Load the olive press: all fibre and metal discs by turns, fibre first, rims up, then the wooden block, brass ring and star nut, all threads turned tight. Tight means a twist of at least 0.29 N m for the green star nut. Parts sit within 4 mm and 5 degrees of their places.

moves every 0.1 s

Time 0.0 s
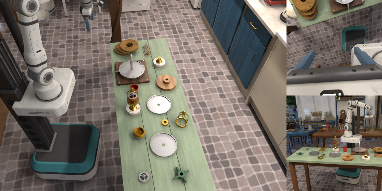C550 R420729582500600499495499400110e368649509

hold
B503500497
B511500488
B522499474
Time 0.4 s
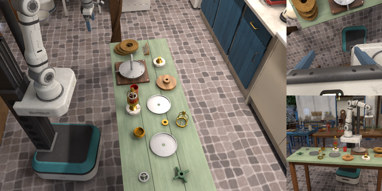C550 R423729581500600499494499400110e369649509

B532499457
R503501499 B541499445
R501500500 B547498433
R502500499 B550497423
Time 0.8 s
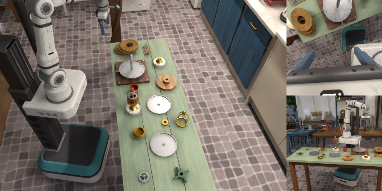C550 R449729570500600499484499401110e386649504

B550497417
B548496417
R499500500 B543494423
B535495436
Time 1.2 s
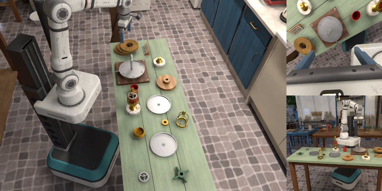C550 R480729550499600499467499406110e406649496

B525494451
B515492476
R498499500
R497499503
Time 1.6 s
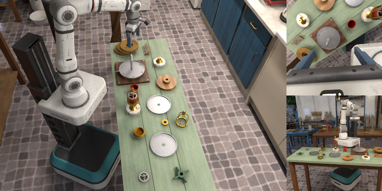C550 R488729543499600499461499408110e414649493

hold
hold
hold
hold
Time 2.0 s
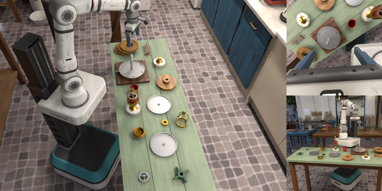C550 R488729544499600499461499408110e414649493

R497500513501499501460 B500500500
R495500528502498503460
R492500545503496505460
R491502553503495507465
